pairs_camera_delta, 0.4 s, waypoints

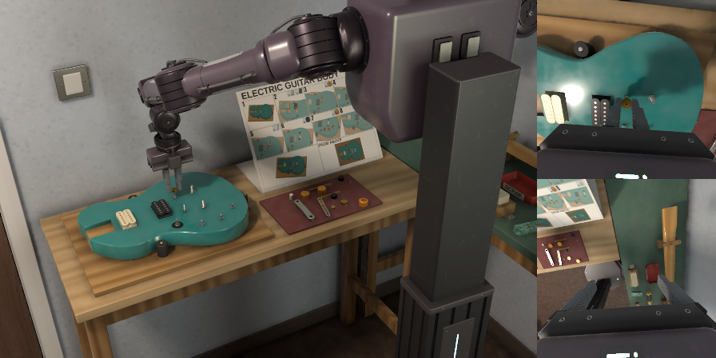R 509 -351 1748, 3 85 52, 93 -22 30, 110. L -255 20 1780, 3 85 52, 89 -26 37, 17. Base. Camera 1045, -3 -85 -52

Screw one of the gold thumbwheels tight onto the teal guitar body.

R: rotation rx=+0.1 ry=+0.0 rz=+0.0 | L: position x=+1 y=+6 z=+3 rotation rx=+0.0 ry=+0.0 rz=+0.1 grip=-17 | base forward=+0 left=+0 turn_left=+0.0
